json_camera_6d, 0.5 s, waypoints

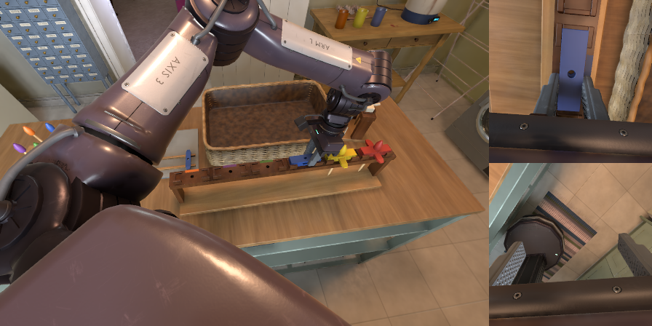R 555 161 334, 0 58 81, 80 48 -35, 110. L 194 -16 634, -14 60 79, -15 -80 58, 25. Base. Head 36 54. Camera 1542, 0 -58 -81
{"right": {"position": [0.555, 0.161, 0.334], "rotation": [0.595, -0.653, 0.469, 0.804, 0.482, -0.349], "gripper": 0.110}, "left": {"position": [0.194, -0.016, 0.634], "rotation": [-0.978, 0.036, -0.204, -0.150, -0.803, 0.577], "gripper": 0.025}, "base": [0.000, 0.000, 0.000], "head": [0.635, 0.946]}

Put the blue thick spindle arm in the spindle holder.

{"right": {"position": [0.555, 0.162, 0.334], "rotation": [0.595, -0.653, 0.469, 0.804, 0.482, -0.349], "gripper": 0.110}, "left": {"position": [0.194, -0.015, 0.636], "rotation": [-0.975, 0.026, -0.219, -0.151, -0.804, 0.576], "gripper": 0.036}, "base": [0.000, 0.000, 0.000], "head": [0.635, 0.946]}
